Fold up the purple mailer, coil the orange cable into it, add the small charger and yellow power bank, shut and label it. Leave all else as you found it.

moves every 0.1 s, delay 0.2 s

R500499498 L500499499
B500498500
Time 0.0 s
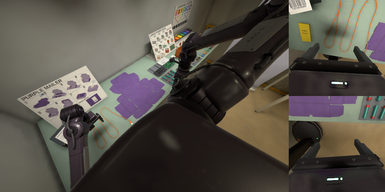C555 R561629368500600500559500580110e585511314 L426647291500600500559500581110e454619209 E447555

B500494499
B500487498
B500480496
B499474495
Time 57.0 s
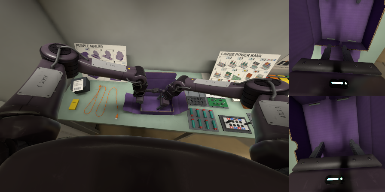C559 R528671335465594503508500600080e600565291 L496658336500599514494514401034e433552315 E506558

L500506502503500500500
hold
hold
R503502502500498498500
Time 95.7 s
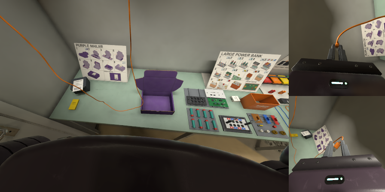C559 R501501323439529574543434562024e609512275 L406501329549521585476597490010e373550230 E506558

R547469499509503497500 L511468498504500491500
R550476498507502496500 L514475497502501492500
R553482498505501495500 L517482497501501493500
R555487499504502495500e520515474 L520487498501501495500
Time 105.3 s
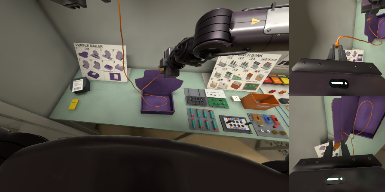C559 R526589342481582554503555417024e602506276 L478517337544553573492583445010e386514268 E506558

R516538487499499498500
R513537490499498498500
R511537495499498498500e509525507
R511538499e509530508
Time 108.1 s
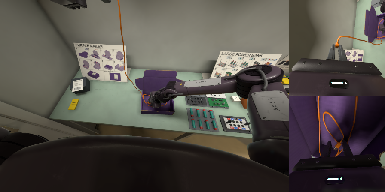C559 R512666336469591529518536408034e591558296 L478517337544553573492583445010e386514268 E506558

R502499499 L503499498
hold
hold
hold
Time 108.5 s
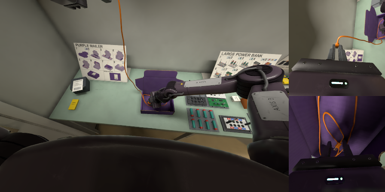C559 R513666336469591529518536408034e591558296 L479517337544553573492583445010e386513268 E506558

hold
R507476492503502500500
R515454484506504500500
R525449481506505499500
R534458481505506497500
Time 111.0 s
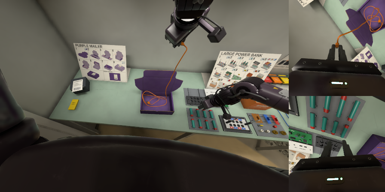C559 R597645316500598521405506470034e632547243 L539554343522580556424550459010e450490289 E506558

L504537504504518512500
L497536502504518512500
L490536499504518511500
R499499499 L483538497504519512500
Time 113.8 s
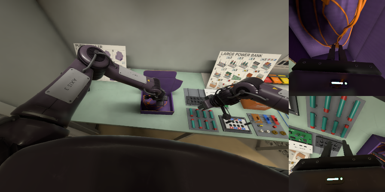C559 R597645316500598521405507470034e632547243 L539665337533590528512467594010e457555314 E506558

hold
hold
hold
hold
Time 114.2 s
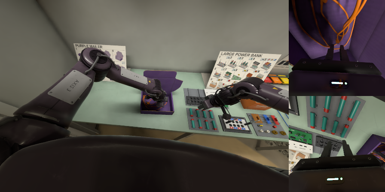C559 R597645316500598521405507470034e632547243 L540667337533590527515466593025e458556313 E506558

hold
hold
hold
R498498499 L497500500
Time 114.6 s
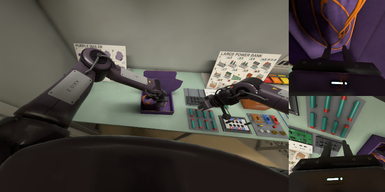C559 R597645316500598521405507470034e632547243 L540667337533590527515466593034e458556313 E506558

R497498499
L497500499
hold
L499499499
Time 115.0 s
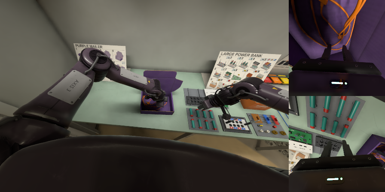C559 R597645316500598521405507470034e632547243 L539667337533590527515466593034e457556313 E506558

L499498499
L494484494
L487466489
L483455487
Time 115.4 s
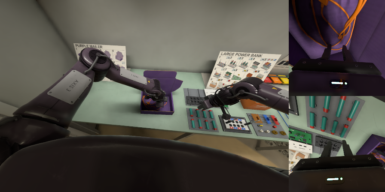C559 R597645316500598521405507470034e632547243 L539666337533590527515467593034e457556313 E506558

L483456486
L489470490
hold
L499499499500500501500
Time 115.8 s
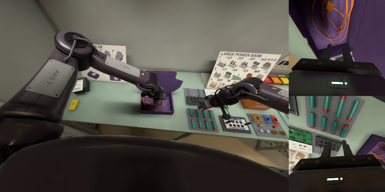C559 R597645316500598521405507470034e632547243 L533648332534590527515466593034e448544315 E506558

hold
hold
L498499499 B501494505
B502483516
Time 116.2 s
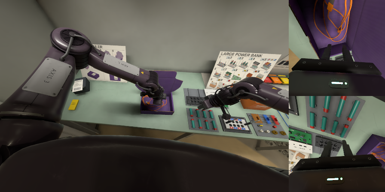C559 R597645316500598521405507470034e632547243 L532648331533590527516466593034e447542315 E506558

B503470528
B504461537
B505457540
B505458539
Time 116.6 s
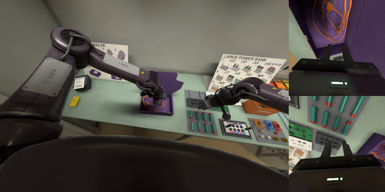C559 R598644316501598521405507470034e632547242 L533647331533590527515466593034e448542316 E506558

B504465533
B502476523
B501490511
hold
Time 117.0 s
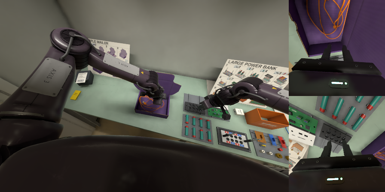C559 R596645316500598521405506470034e629547242 L531648331532591527516466593034e444542315 E506558

hold
hold
R503501499
hold
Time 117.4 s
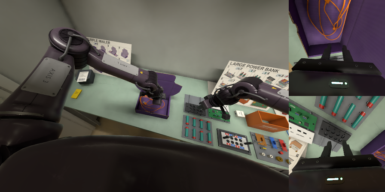C559 R597644316501598521405507470034e633547244 L532647331533590527515466593034e447542315 E506558

hold
hold
hold
hold
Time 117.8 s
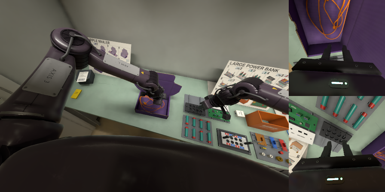C559 R597645316500598521405507470034e631547243 L532648331533591527516466593034e446542315 E506558

R510498493500509503537 L472497499496488498540
R521498487500519506500 L446495498492476497540
R524497484500522507500 L435494497491472496540
R523496484501522507500 L435494497490472496540
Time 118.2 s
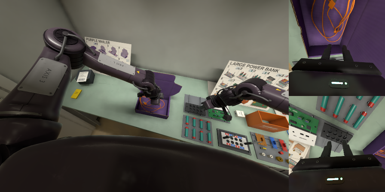C559 R600645314499598521402504479034e632547241 L524647331531591528503470595034e442542314 E506558

R524497485501522506500 L435495498490472496540e447496483
R524498486500522506500 L437496498490472497540
R525498487500522507500 L437496499490472497540
R525499488500522507500 L437496500490472497536
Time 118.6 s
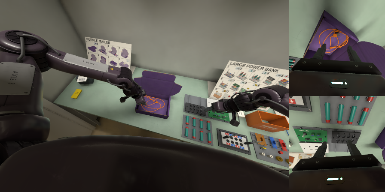C559 R611644308497597522401494513071e634548228 L497645331525593526461485591073e418541309 E506558

R524499489500522507500 L436496502490471497500
R524499491501522507500 L437497505491471496500
R526500494501522506500 L439499509492472495500
R528502496500522504500 L439501514493472495500
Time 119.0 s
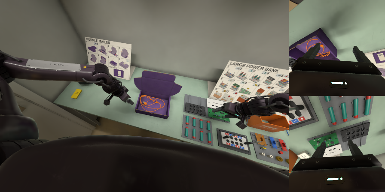C559 R623644304493597524412483545071e633549219 L469643331520596521426500567110e396541295 E506558

R531504499498521500500 L440502518494472495500
R532505501497520498500 L441502519495473495500
R533506503497520497500 L441502519495473495500
R532507504497520496500 L441502519495472495500
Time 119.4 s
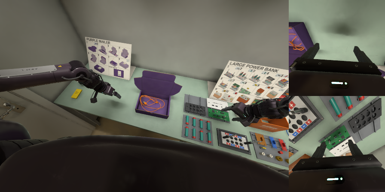C559 R636645303498597524432480571071e633549217 L443643338519596520405513530110e383544280 E506558

R532507506496519496500 L441503518495472495500
R531507508496518497500 L440504518496472495500
R531508508497518497500 L439506517496470498500
R531508507497519496500 L438508515496467502500
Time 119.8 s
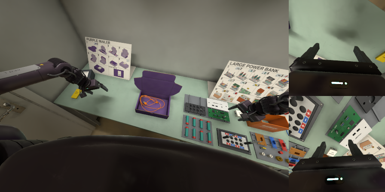C559 R650648306509598518455487589071e634549225 L417645347518596520403521487110e378546271 E506558

R531508507496519496500e498498536 L438510513496464506500
R531507507496518497500e495498540 L437512511496462509500
R532506508497518496500 L437514511497461510500
R531508506497518496500 L438514509497462510500e518506530
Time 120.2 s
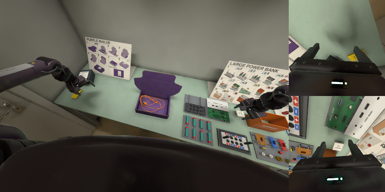C559 R664653309517598509482494598071e633549238 L390649353504598520422516439110e379547272 E506558

R527507506497516497500 L445512507496465510500
R523505505497514497500 L452509506497470509500
R518504504498512498500 L461508504498476507500
R510502501 L479504502499486504500
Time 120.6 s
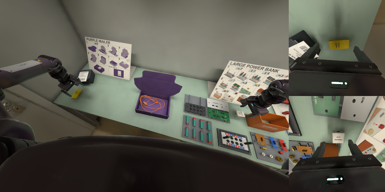C559 R677656312522597499507499600071e629551254 L365655357482598510465503406110e386550283 E506558

R502499499500502499500
hold
hold
hold
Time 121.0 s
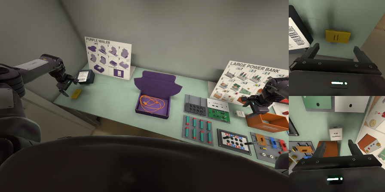C559 R681657313524597496516501599071e626554262 L357657358476597504482500402110e392555291 E506558

hold
R500500499 L501500499
R500500499 L502500499
hold
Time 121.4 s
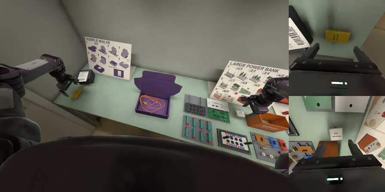C559 R681657313524597496516501599071e626554262 L357657358476597504482500402110e392555291 E506558

hold
hold
R497511499500501500500 L501512498500501500494
R495523499500502500500 L502525499
R496525500 L501527500500501500500
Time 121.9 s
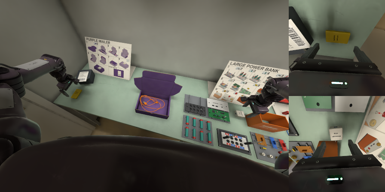C559 R681657313524597496516501599071e626554262 L357657358476597505482500402110e392555291 E506558

R498521500 L501522500
R499515498 L500515498
R500509497 L500509497
L500503497
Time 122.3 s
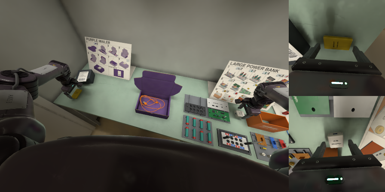C559 R680667314524597495518501598071e622561266 L357668358476597504481500402104e397562294 E506558

hold
R499499499
R499499499500500500460 L500499499500500500460
R499499499500500500460 L500499499500500500460
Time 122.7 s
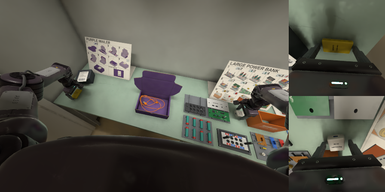C559 R680670314524597495518501598071e621564268 L358671358476597505481500402104e399564295 E506558

R499499498500500500460 L500499498500500500460
R499499498
hold
R499499499501500500460 L500499498500500500460
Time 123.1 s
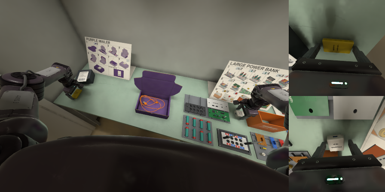C559 R680670314524597495518501598071e621564268 L357671358476597504481500402103e399565295 E506558

R499499498501500500460 L500499498500500500490
R499499498500500500490 L501499498500500500490
R499499498500501500490 L501499498500500500490
R499499499500500500490
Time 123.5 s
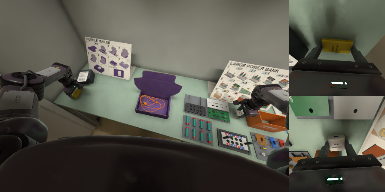C559 R680670314524597496518500598047e621563267 L357671358476597504481500402091e399565295 E506558

R499499499500500500500
hold
hold
hold
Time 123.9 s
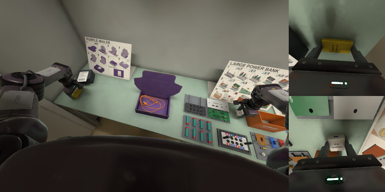C559 R680670314524597495518500598047e621564268 L358671358476597504481500402091e399565295 E506558

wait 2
R499499498
L500498497
R499498498
L500498497
hold
R499499498
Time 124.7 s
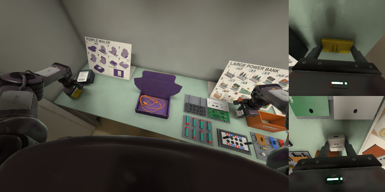C559 R680670313524597495518500598047e621563267 L358670358476597504481500402091e399564295 E506558

R499495498500499500500 L500495498
R498474498500496500500 L501474498
R494453496500494500500 L506453496500499500500
R477453490500495500500 L521451490
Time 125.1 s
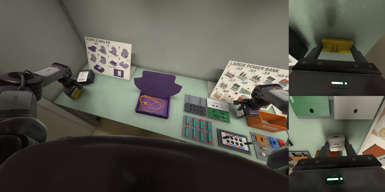C559 R680669313524597495517501598047e622563267 L357670358476597504481500402091e398564294 E506558

R460465486500497500500 L538463485e482473483
R449477486 L550476483
R444487486499501501500 L555486483498500500500
R442491486498502502500 L557490483
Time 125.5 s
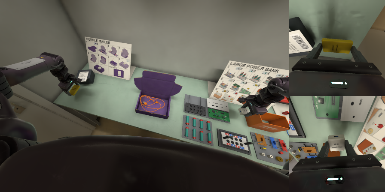C559 R671652311525597498510500599047e631550251 L367652355476597505481500402091e387550286 E506558

R442491486 L558490483498501499500
R442492485500501502500 L557490482
R440492487500501502500 L557492482499500498500e507497511
R440494493500502502500 L558495482500501498500e510497514
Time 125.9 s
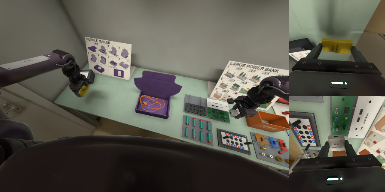C559 R646646305523597496512501599047e633548240 L391646348476597503481498402091e385547283 E506558

R439497500501502502500 L558498484501501498500e514499517
R439499506501501502500e495499530 L558500485501501498500e517499520
R441499510501501502500e492497537 L558500485500501498500e522494522
R441499512501502502500e487497542 L558500484501501498500e526494525
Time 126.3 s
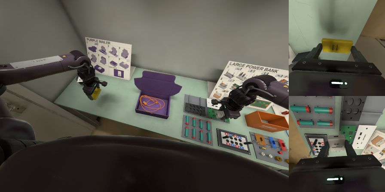C559 R620644302521598498514500599047e633548242 L416644341478597504480499402091e388546288 E506558

R440500511501502502500e483494548 L558500484501501498500e529492525
R440500511500502502500e477489550 L558499484501501497500e531494525
R442499512e470490552 L553499485e533497524
R441499512500501501500e465489551 L532499490e523497515
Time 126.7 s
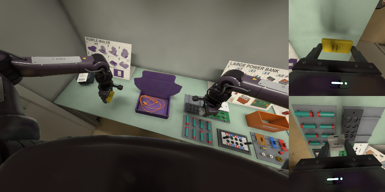C559 R594644307519598499516498599047e627546259 L442644334480598506478501402091e399543297 E506558

R441499512500502501500e460491548 L510500496500500499500e509498505
R440499513e453491546
R440500514500501500500e449496542
R442502516500501499500e446499537
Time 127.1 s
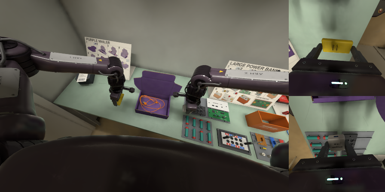C559 R568644312517598498518499598047e612541281 L457644330482598506478502403091e407542304 E506558

R444504517499501499500e441498532
R445505519499501499500e435498527
R449505519500501498500e436500520
R468503512e461500510
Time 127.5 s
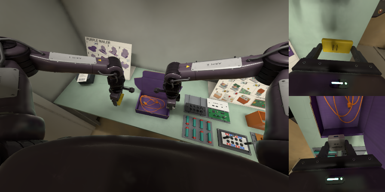C559 R544645320519598496520500598047e589539298 L457644330483598506478502403091e408542304 E506558

hold
R502499499
hold
hold
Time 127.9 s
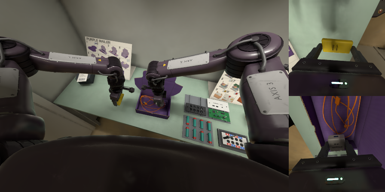C559 R530647325521598496521499598047e573539302 L457644330483598506478502403091e409542303 E506558

hold
R500500499
R501500500 L499499500
hold
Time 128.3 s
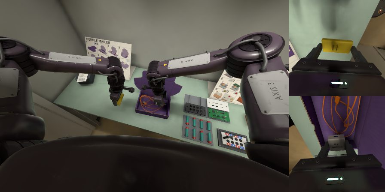C559 R529647325520598496521499598047e572539303 L457644330483598506478502403091e408542304 E506558

R502499499 L501499499
hold
hold
R501518500499500498500
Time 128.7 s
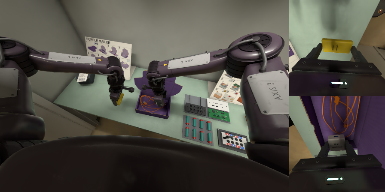C559 R530647326520598496521499598047e572539302 L457644331483598506478502403091e408542303 E506558

R502537501498500497500
R501539500499500498500
R500530500
R501522498
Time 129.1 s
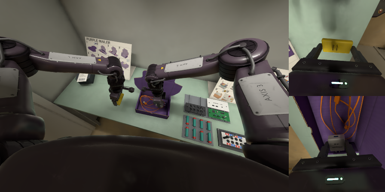C559 R530655326523597494521501598047e568545304 L457644331483598506478502403091e408542304 E506558

R501516498
R501510499
R501506498500500500516
R501503499
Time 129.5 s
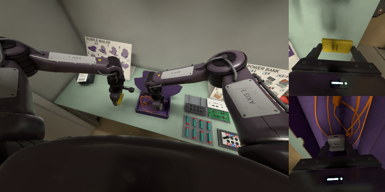C559 R530666326523597495521500598047e565552304 L457644331483598506478502403091e408542303 E506558

L501499499
hold
hold
hold
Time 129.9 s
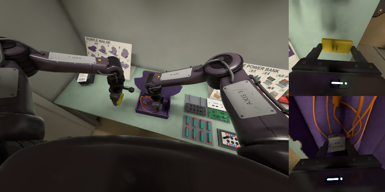C559 R530668326524597494521500598062e565553304 L457644331483598506478502403091e408542304 E506558

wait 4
R501499498
hold
hold
hold
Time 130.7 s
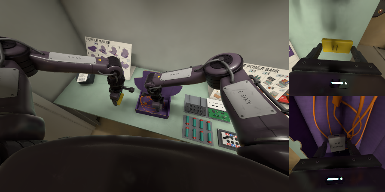C559 R530668326523597494521500598063e565553304 L457644331483598506478502403091e408542303 E506558

R495475500e497483502
R491452501500500501500
R498446500502500505500
R512454498503500511500e547469490
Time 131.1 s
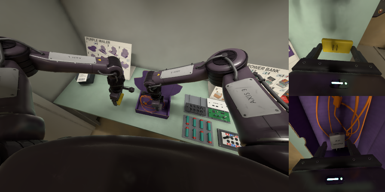C559 R528660326523597495521500598063e565550304 L457644331483598506478502403091e408542303 E506558

R527467497503500518500e568473479
R537479496504500523500e582483465
R541484494505500524500 L516499500
R540483494505500525500 L536498500e534496517
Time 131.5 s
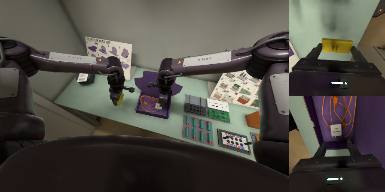C559 R535644326504600499521500598063e585536299 L457644331483598506478502403091e409542304 E506558

R540482495505500524463 L550497501e551494522
R544478497505500522500e552513433 L558497501e556496519
R547475500504500519500e539516437 L562498500500500500500e565495516
R547472504503501513500 L562498501500500501500e571488509
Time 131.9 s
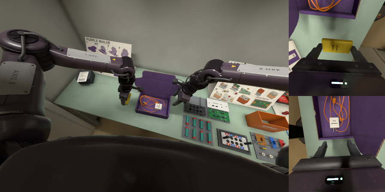C559 R552636325468594507521500598063e618536274 L473644332482598506478502402091e420541310 E506558

R541473506502501508500 L560500502501500501500e571494503
R521484504 L552510502500500502500
R504494501 L539522501500500502500
L519532500500499502500
